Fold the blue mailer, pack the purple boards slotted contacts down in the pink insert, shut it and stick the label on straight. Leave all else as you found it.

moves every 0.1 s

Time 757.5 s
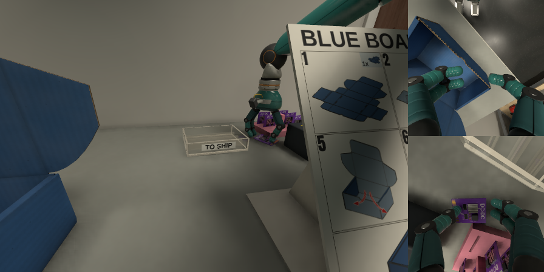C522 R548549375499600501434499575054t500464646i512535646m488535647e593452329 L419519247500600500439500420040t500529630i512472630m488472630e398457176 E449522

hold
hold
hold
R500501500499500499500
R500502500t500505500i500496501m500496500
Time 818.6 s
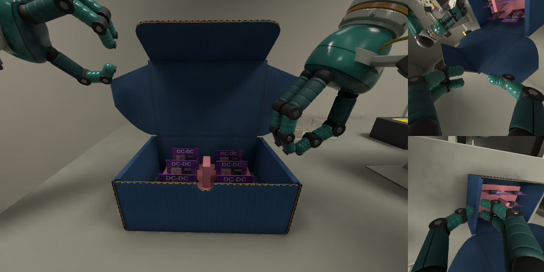C522 R533524305464593501407465486010t500487645i512515647m488514646e618468265 L465495320589528536456572554038t500528629i512473631m488473630e374506242 E500522

R518472504511475503500t500484500m500514500 L494501509511521522500
R517469506512474503500t500489500 L493501510512522523500
R515467509512473503500 L493501510513522524500
R512468512512473503500e503491495 L493501509512521524500
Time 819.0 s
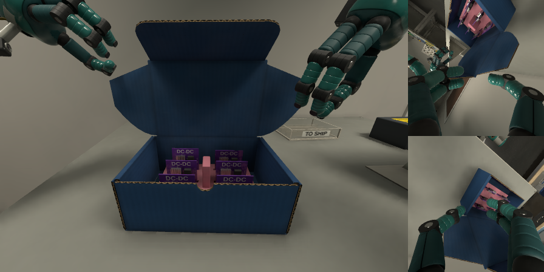C522 R541509308459591503426468441039t500472645i512527647m488528646e623464259 L461497324581557512459541582039t500529629i512473631m488473631e380496257 E500522

R510469515512473503500e500492499 L493501509512521524500
R508470518512472503500 L493502509512522524500
R506473522512472503500 L494502509512521523500
R502480529513473503500 L495501508510518520500
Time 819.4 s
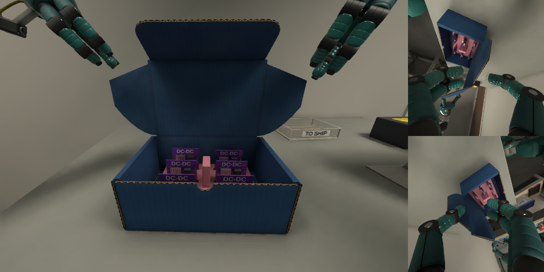C522 R545496317453588502459480411039t500471645i512528647m488528646e621462261 L457498328559581501479514597039t500529629i512473631m488473631e388484269 E500522

R499486532512474503500 L496501505508514516500
R498492529510478503500 L497501503504507509500
R497496522508483502500 L499500501
R498499512505491501500
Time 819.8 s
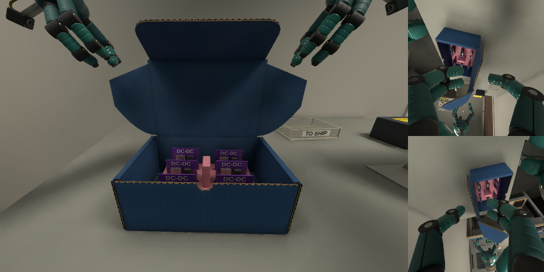C522 R543493328450587499488492401039t500471645i512528647m488528646e613464269 L456498329550587500487507599039t500529629i512473631m488473631e392480273 E500522

hold
R500500500501500500500
hold
R501502501 L501503501
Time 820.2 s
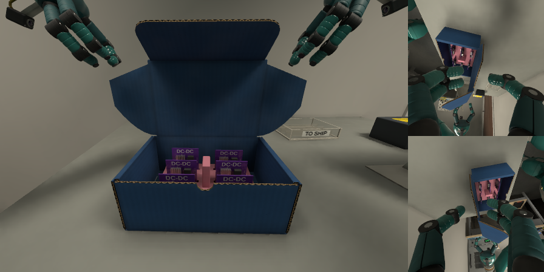C522 R543493328450587500489493401039t500471645i512528647m488528646e613464269 L456498329550587500487507599039t500529629i512473631m488473631e392480273 E500522

R507513502e504502497 L505514504
R512525503t500504500i500495500m500496500 L509525506t500495501i500504500m500504500
R509528502t500511500i500488500m500489500 L507527505t500489501i500512500m500512500
R503523500t500504500i500495500m500496500 L503522502501500500500t500498499i500502499m500502499
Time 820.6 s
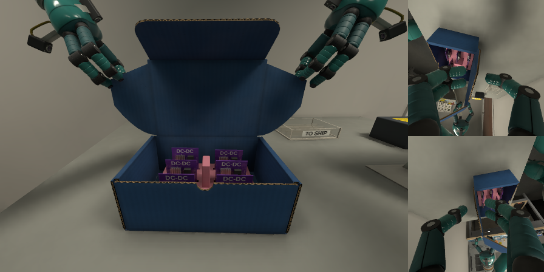C522 R547501329450586500488493401032t500475645i512523647m488524646e615468268 L458506331550587500487508599031t500524630i512476631m488476631e393484273 E500522

R500513500t500504500i500494500m500495500 L500514500t500500499i500502500m500502500
Rt500504500i500494500m500495500 Lt500499500i500505500m500505500
Rm500495500 Lt500498500i500505500m500505500
Rt500504500i500494500m500495500 Lt500496500i500505500m500505500
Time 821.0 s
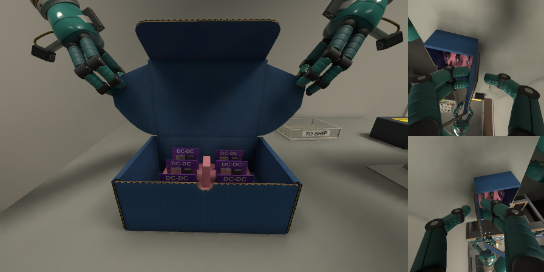C522 R547505329450587500488493401019t500481645i512516647m488518646e615469267 L459510331550587500487507599023t500522629i512482631m488482631e393486273 E500522

Rt500504500i500494499m500495500 Lt500496500i500505500m500505500
Rt500504500i500494499m500495500 Li500505500m500505500
Rt500504500i500495500m500495500 Lt500497500i500505500m500505500
Rt500504500i500495500m500495500 Lt500496500i500505500m500505500
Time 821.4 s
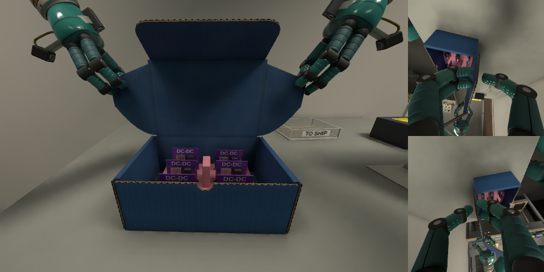C522 R547505329450587500488493401008t500486645i512509646m488513646e615469267 L459510331550587500487507599014t500518629i512487631m488487631e393486273 E500522

Rt500504500i500496500m500495500 Lt500496500i500505500m500505500
Rt500504500i500496500m500495500 Lt500496500i500505500m500505500
Rt500504500i500497500m500495500 Lt500496500i500505500m500505500
Rt500501500i500499500m500499500 Lt500495500i500505500m500505500
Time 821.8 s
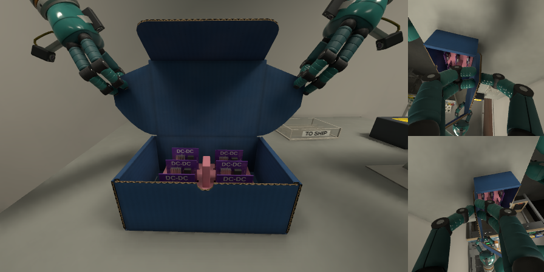C522 R547505329450587500488493401000t500489646i512505647m488508647e615469267 L459510331550587500487507599003t500513630i512493631m488493631e393486273 E500522

Rt500506497i500496498m500495498 Lt500495500m500501500
Rt500512494i500491495m500491495 Lt500498498i500501499m500502498
Rt500515492i500489494m500488494 Lt500496496i500503497m500506496
Lt500493494i500506495m500509494
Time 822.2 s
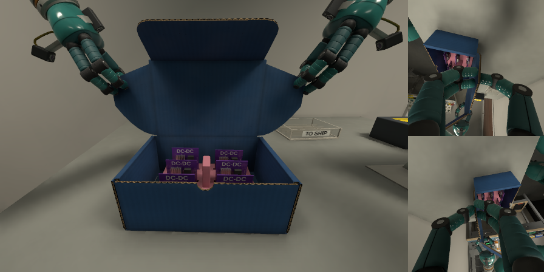C522 R547505329450587500488493401000t500491645i512504646m488507646e615469267 L459510331550587500487507599000t500511629i512495630m488493631e393486273 E500522

Rt500514493m500488495
R500500499499502500500t500509496i500494498m500492497 L500500499499498500500t500492495i500506497m500509495
R499501494494511501500 L500501494493491498500
R498502488490521503500t500510496 L501501489487483497500e492500494
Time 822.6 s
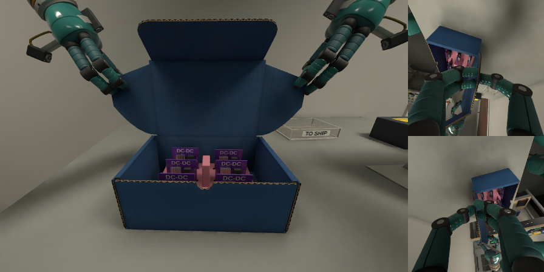C522 R547505328449586500481489402000t500491645i512504646m488507646e616469267 L459510330551586500482511598000t500511629i512496629m488494631e392487272 E500522

R497502485488523504500 L503502487486480497500
R496503485487522504500t500511495m500490495 L504502486486480497500
R494503487486520503500t500512494i500493497m500488494e508496491 L506503486486480497500
R492502488486520503500t500513493i500492496m500486493 L507503488486481497500
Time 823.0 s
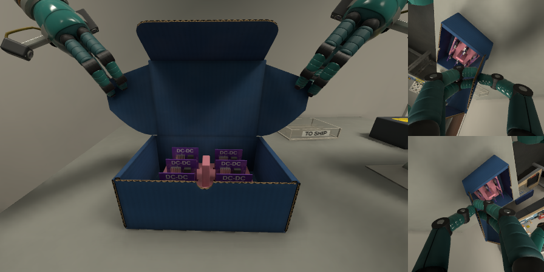C522 R545505322445583502449468420000t500492644i512503645m488509647e621468262 L461510323555583499452533581001t500511628i512495630m488492631e388487269 E500522

R490502488486520504500t500514493m500485493 L508503488486481497500m500511494
R489503489487519504500t500513494m500484493 L510503489485481497500
R488503491486519504500 L511503490485482497500
R487503492485520504500 L511503491485482496500
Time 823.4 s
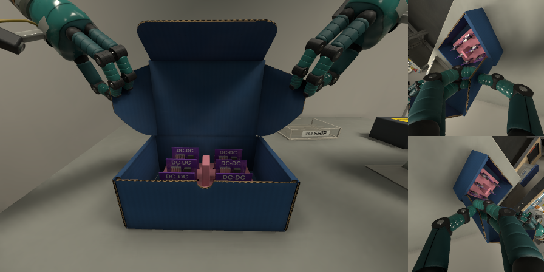C522 R540505317440580502432450446000t500492644i512503645m488510647e623467259 L465510319560580499434549557002t500512628i512494632m488491632e386488267 E500522

R487503494485519504500 L512503492484482496500t500491497i500509494m500512493
R486503495485519504500 L512503493484482497500
R485503497485519503500i500493497m500482491e498496502 L513503495484482497500
R486502498485519503500 L514503496483482497500t500492497i500511491m500513492
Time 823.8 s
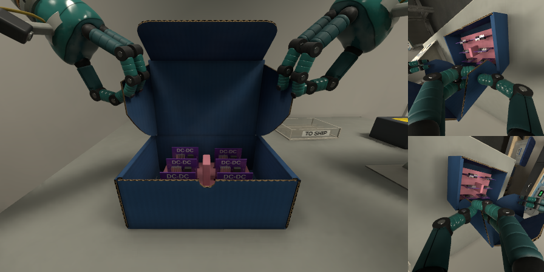C522 R534505314436577502424438479000t500494643i512500644m488511648e623466259 L471510317563577499425562524003t500511628i512492633m488491632e386490266 E500522

R486502500484519504500t500510495i500497499m500480490 L514502497483483496500
R487502501485517504500 L514502498485484496500
R492502501490511502500 L510502498490490497500
R497503501496504501500 Lt500494500i500513489
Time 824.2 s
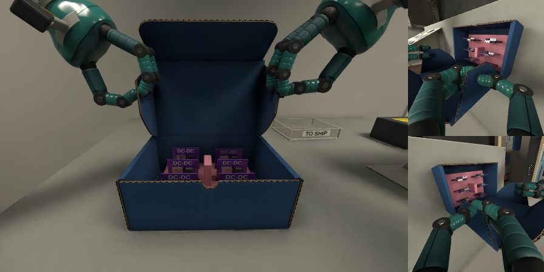C522 R530505314433575502426433505000t500494643i512500645m488511647e622466260 L475510316566575499425566499002t500511626i512492634m488491632e387491267 E500522

hold
Rt500508496i500493496 L503501500
hold
R498503499501500500500 L506502498501501497500
R496505497503500501500 L508504496503501495500t500495502i500514488
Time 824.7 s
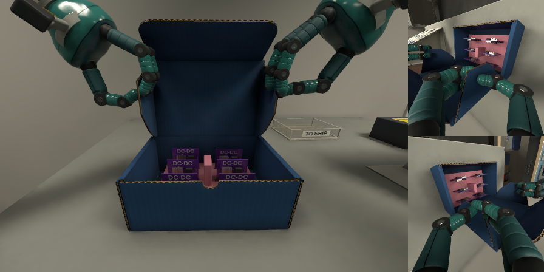C522 R529505314433574502426433505000t500494643i512500644m488511647e622466260 L475510316567574499426567499002t500511626i512492634m488491632e387491267 E500522

R497510491507501501500 L507508491507501496500
R499514487511501501500 L505512486511501497500
R501517485512500502500 L504515484512501497500e485509480
R501518486512499502500 L504517485512502497500
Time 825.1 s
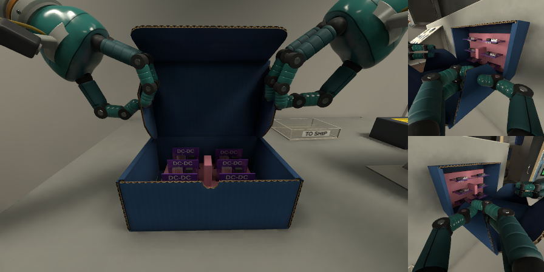C522 R528510309432572514427432495000t500494643i512500644m488510647e627467254 L477514311570571511429569509003t500511626i512491634m488491632e382495260 E500522

R501519488513499502500 L503518486513502498500
R502520490513500502500t500508497m500480490 L503520487513502498500t500496504i500516486m500513492
R502520492513500502500 L503520488512502498500
R501519493512499502500 L502520491512502498500
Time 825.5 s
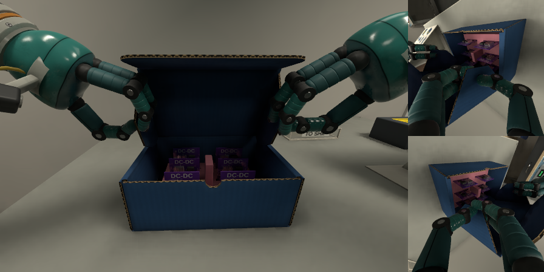C522 R528517304430566527429433480000t500494643i512500644m488510647e631468247 L477521306571566524430567524002t500510625i512491634m488491632e376499251 E500522

R501519494512499502500e506505490 L502521493512502498500
R501517495511499502500e504506492 L501520494510502498500
R500510498506500502500e503505495 L501514496506502499500t500498505i500516485m500515490
R500503500
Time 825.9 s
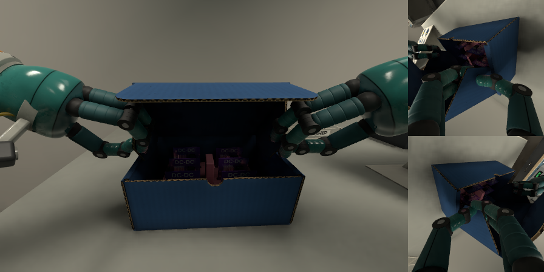C522 R528523301428559536431435469000t500493643i512499644m488510647e633470243 L477526303573560533432564535001t500509624i512491634m488490632e374504243 E500522

L502505500
hold
Rt500506498i500495498m500485493 Lt500499503i500512491m500512492
Rt500502499i500498499m500495498 Lt500500501i500505497m500504498
Rt500499500i500501500m500501500 Lt500501500i500499500m500499500
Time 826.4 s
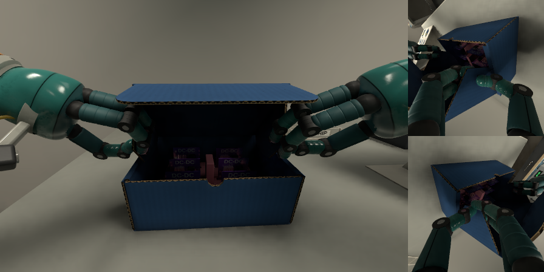C522 R528523301428559536431435470000t500493644i512499644m488510647e633471243 L477527303573560533432564535001t500509623i512491634m488490632e374504243 E500522

Rt500498500i500502500m500502500 Lt500502501i500498500m500498500
Rt500497500i500504500m500503500 Lt500504502i500496500m500497500
Rt500495501i500505500m500504500 Lt500505502i500496499m500496499
Rt500493501i500512501m500505499 Lt500509504i500493498m500494499
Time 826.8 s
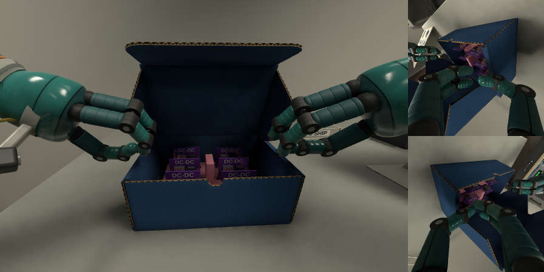C522 R528523301428559536431434470002t500489644i512504644m488514647e633470243 L477528303573560532432564535009t500513625i512486634m488487632e374504243 E500522

Rt500494502i500512502m500503500 Lt500508505i500496498m500496499
Rt500495501i500510502m500501500 Lt500503504i500498498m500498499
Rt500497501 Lt500499502
R501500498t500496501i500506501m500502500 L500500498t500501501i500498499m500498500
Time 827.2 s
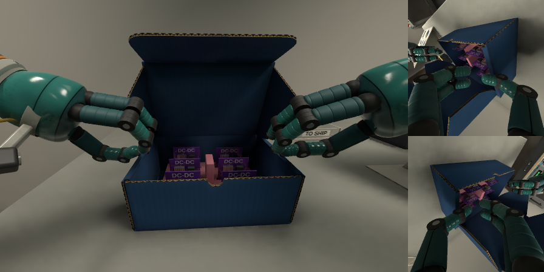C522 R528523301428559536431434470015t500484645i512515646m488516647e633470243 L477528303574560532432564535017t500518629i512483631m488484631e374504243 E500522

R506497490 L497498488
R511494481t500496500i500504500m500503499 L493497477t500503500i500497499m500497499
R512494474t500496500i500504500m500504500 L490496472t500504500i500497500m500496500
R512495473m500503500 L488496472i500497500
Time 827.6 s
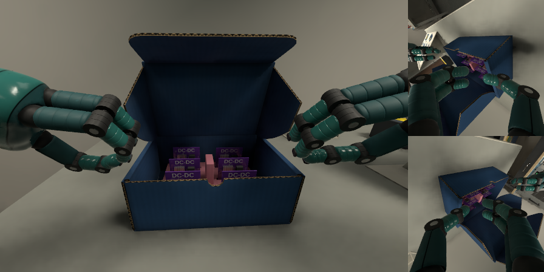C522 R533521293428559536431434470024t500479646i512520647m488520647e636465236 L474526293573560532432564536024t500521629i512480631m488480631e370501237 E500522

R519495483500499500500t500490500i500510500m500511500 L486495482t500511501i500489500m500489500
R527494495t500482500i500518500m500518500 L483494492500500499500t500514504i500482508m500482508
R531491512495500494500t500476500i500524500m500524500 L479491497t500518512i500480514m500480514
R532489526488501487500t500474500i500527500m500527500 L475488497t500521515i500479514m500479514
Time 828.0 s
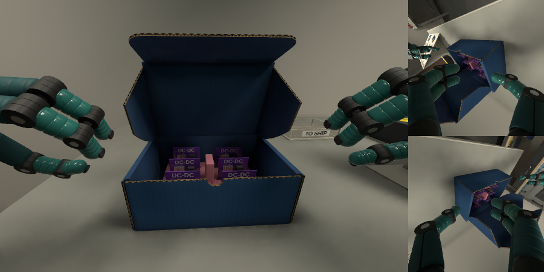C522 R545518293432566533427438473064t500459646i512539647m488540647e637456226 L466522289574560532433565536061t500538638i512460642m488460642e364492228 E500522

R525488538483502482500t500477500i500525500m500525500 L475484499494493502500i500487508
R515490548481503480500t500483499 L478479501486485505500i500493503
R506493554480503479500i500509499m500509499 L485475504481480506500
R499496555480503478500 L490472508478478507500t500500499
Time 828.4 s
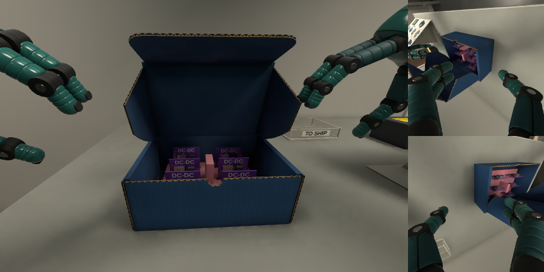C522 R551514314456589512410456491104t500439645i512560647m488560647e630461247 L457513290561572534423563504083t500551646i512450647m488450647e361476225 E500522

R490499551482503478500 L494472509478478507500t500500499e510493535
R483502546484503479500 L498473509480479507500
R480504540485502481500 L499476509482481507500
R480504532487502484500e435494542 L500480508485484506500
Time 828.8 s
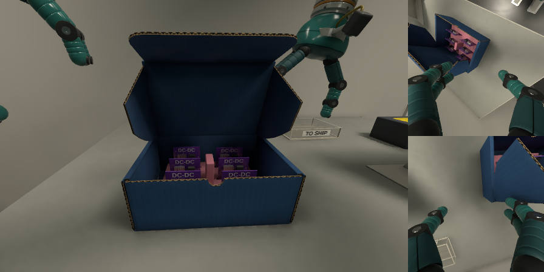C522 R545515332482598489402482502105t500438645i512559647m488561647e604463276 L455501294543586527422551462083t500551645i512450647m488450647e367472242 E500522

R480505526489502486500e436495533 L501482507487486505500
R479506524491502487500e433500526 L500483506487487504500
R473509521494501490500e432504520 L502481509485485505500
R466512519497501494500 L505479512483482506500
